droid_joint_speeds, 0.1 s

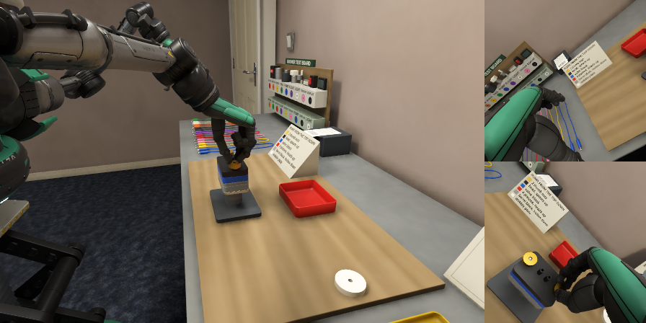R joints 127 31 -105 103 76 -63 64, 564 -12 954, 1 0 -100, 97 25 1, 6, tips 16 35 125, 24 58 126, 6 56 124, -10 40 66, -21 39 60. L joints 98 78 -50 116 82 -91 35, 487 325 1067, 0 0 -100, -100 0 0, 96, tips 15 12 123, 21 -106 124, 4 -106 125, -12 -107 122, -28 -104 102. Torso joints 166. Camera 472 -537 1165, 19 90 -39, 98 -22 -3

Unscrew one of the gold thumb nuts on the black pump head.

[-0.34, 0.23, 0.31, -0.38, 1.20, 0.49, -2.76, 0.92, 0.000, 0.000, 0.000, 0.000, 0.000, 0.000, 0.001, 0.011, 0.002, 0.000, 0.000, 0.000, 0.000, 0.000, 0.000, 0.01, 0.00, 0.00, 0.00, 0.00, -0.01, 0.00, 0.00, 0.000, 0.000, 0.000, 0.000, 0.000, 0.000, 0.000, 0.000, 0.000, 0.000, 0.000, 0.000, 0.000, 0.000, 0.000, -0.002]
